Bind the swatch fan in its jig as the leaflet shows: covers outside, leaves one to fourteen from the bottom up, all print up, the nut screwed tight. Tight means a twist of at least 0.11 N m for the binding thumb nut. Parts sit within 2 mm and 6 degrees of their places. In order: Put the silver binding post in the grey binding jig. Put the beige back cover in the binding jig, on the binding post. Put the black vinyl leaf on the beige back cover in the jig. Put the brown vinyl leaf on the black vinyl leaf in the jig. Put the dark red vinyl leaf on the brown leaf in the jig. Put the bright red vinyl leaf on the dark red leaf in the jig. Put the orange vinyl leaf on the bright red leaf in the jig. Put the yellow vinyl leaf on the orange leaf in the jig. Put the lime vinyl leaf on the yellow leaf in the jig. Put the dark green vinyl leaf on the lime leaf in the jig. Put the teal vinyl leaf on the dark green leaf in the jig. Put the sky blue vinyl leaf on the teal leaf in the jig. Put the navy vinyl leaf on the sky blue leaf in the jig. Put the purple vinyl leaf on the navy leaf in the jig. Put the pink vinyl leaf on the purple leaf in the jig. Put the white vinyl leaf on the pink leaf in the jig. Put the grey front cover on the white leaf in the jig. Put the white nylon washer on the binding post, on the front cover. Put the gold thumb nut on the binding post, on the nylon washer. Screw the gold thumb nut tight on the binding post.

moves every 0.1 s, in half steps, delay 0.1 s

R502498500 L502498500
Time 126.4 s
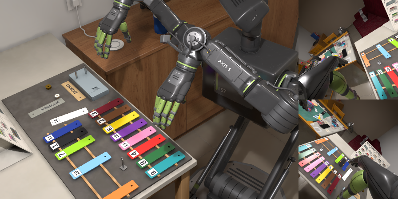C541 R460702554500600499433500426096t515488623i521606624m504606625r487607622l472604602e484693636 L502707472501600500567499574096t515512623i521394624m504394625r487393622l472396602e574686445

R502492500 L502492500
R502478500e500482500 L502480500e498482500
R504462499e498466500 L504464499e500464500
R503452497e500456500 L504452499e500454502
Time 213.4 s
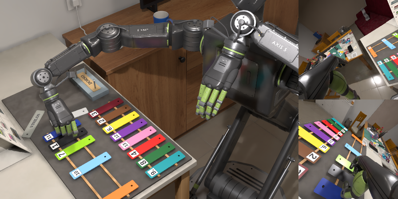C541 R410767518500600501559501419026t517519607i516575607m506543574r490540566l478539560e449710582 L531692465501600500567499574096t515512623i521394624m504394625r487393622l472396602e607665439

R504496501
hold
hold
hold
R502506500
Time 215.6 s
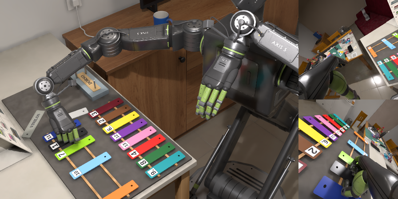C541 R410776517500600500559500420019t517523606i517570608m506543574r490540566l478539560e449713579 L531692465501600500567499574096t515512623i521394624m504394625r487393622l472396602e607665439

Rt500499499i500498499m500500499r500500499l501500499
Rt500501499i501498498m500500497r500500497l501500497
R502498501t500504500i501495499
Rm500500497r500500497
Rt500505499i500494499m500500497r500500497l500500497
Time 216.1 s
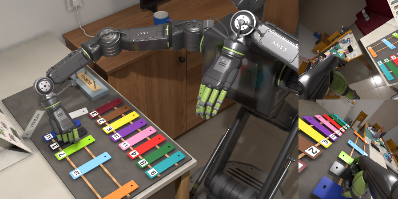C541 R410776517500600500559500420019t517522606i517569607m506543572r490540564l479539557e449713579 L531692465501600500567499574096t515512623i521394624m504394625r487393622l472396602e607665439

Rt500506498i501493498m500500497
Ri501492498m500500497r500500497
Rm500500497r500500497l501501498
hold
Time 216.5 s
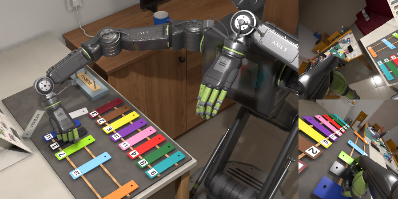C541 R410776517500600500559500420019t517523607i517569608m506543568r490540561l479539555e449713579 L531692465501600500567499574096t515512623i521394624m504394625r487393622l472396602e607665439

Rm500500497r500501497l501501498
hold
Rm500501497l500501498
R502496500
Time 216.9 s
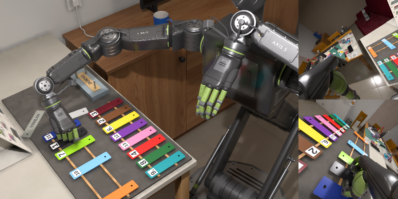C541 R410776517500600499559500420019t517522607i517569608m506544565r490541558l479540552e449713579 L531692465501600500567499574096t515512623i521394624m504394625r487393622l472396602e607665439

R502488500r500501499l499501499
R503470503500502500500
R504450509500504500500
R506434523502514500500r499501499
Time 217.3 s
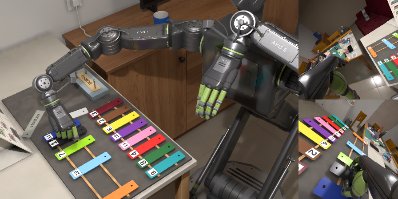C541 R410770518500600500558500419019t517523607i517569608m506544563r490541557l478542551e449711582 L531693465501600500567499574096t515512623i521394624m504394625r487393622l472396602e607665439

R508424539502524500500
R509428553500530500500
R509440560498536500500
R509462562500538500500
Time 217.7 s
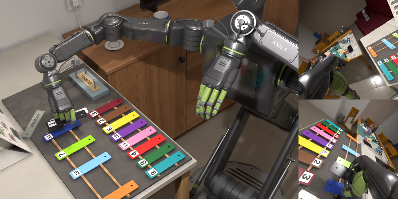C541 R411756529500600500539500408019t517523607i517569608m506544563r490542556l478542551e453705600 L531692465501600500567499574096t515512623i521394624m504394625r487393622l472396602e607665439

R511480561500538500500
R512492563500538500500
R510496564500538500500
R510496564500536500500
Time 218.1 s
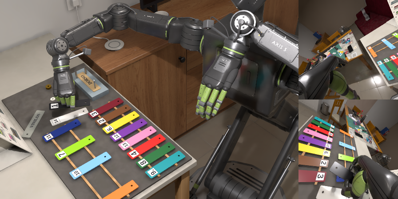C541 R413754541500600500515500401019t517523607i517569608m506544563r490542556l478542551e458706614 L531692465501600501567499574096t515512623i521394624m504394625r487393622l472396602e607665439

R509496562500536500500
R509496562500538500500
R510496564500538502500
R512496563500538502500e551524553
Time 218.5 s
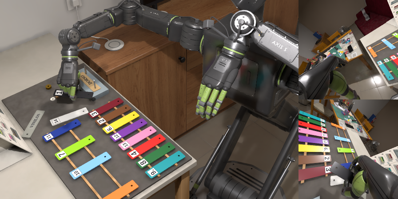C541 R415754556500600500483500401019t517523607i517569608m506544563r490542556l478542551e470711632 L531692465501600500567499574096t515512623i521394624m504394625r487393622l472396602e607665439

R509496562500538500500e549530546
R509498562500536500500
R510498564500536500500
R510498564502538500500
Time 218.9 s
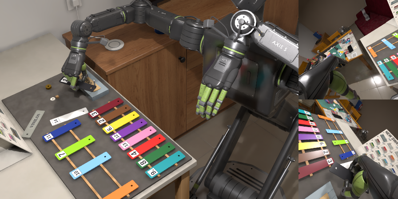C541 R417754570500600499456500410019t517523607i517569608m506544563r490542556l478542551e481717641 L531692465500600500567499574096t515512623i521394624m504394625r487393622l472396602e607665439

R509498562502538500500
R509498562500538500500
R509498562500536500500
R508502558500534502500
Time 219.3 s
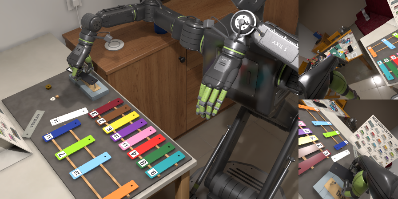C541 R419754584500600499432500427019t517523607i517569608m506544563r490542556l478542551e492720648 L531692465500600500567499574096t515512623i521394624m504394625r487393622l472396602e607665439

R508506549502530501500
R507508535502522500500e528512512
R504508517500512500500
R501506506
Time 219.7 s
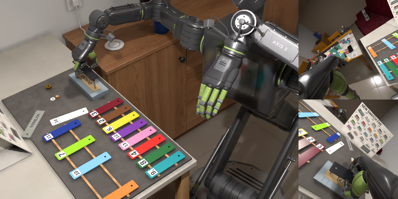C541 R420756592500600500421500439019t517523607i517569608m506544563r490542556l478542551e497721650 L532692465500600500567499574096t515512623i521394624m504394625r487393622l472396602e607665439

hold
hold
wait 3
R499500496500502500500
hold
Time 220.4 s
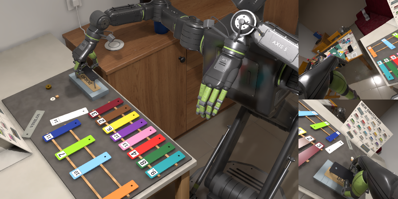C541 R420756592500600500420500440019t517523607i517569608m506544563r490542556l478542551e498722651 L531692465500600500567499574096t515512623i521394624m504394625r487393622l472396602e607665439

R501498498
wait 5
R502500500
R502504501499500502500
R502506500
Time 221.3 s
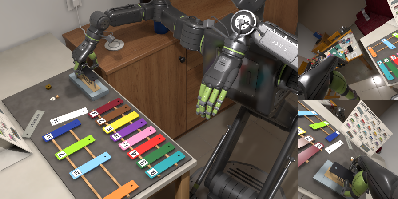C541 R420757592500600500420500440019t517523607i517569608m506544563r490542556l478542551e498722651 L531692465500600500567499574096t515512623i521394624m504394625r487393622l472396602e607665439

R502504500
R501506498
R501510498
R501512498
